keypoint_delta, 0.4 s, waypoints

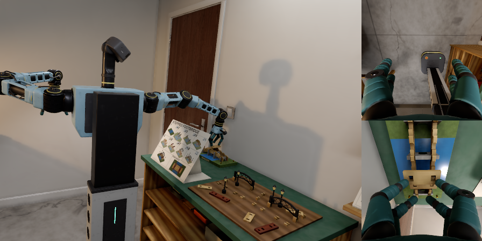R 279 452 1703, -10 98 15, -84 0 -55, 50, tips 19 -32 131, 19 34 131, -19 16 128, -19 -16 128. L -735 288 1463, 0 100 0, 86 0 51, 112, tips 19 66 131, 19 -66 131, -19 -66 131, -19 66 131. Base. Camera 567, 2 18 98, 100 -9 0

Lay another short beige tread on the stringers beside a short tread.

R497505500488501490514501506t500510498i500482496m500500500r500500500 L500500500
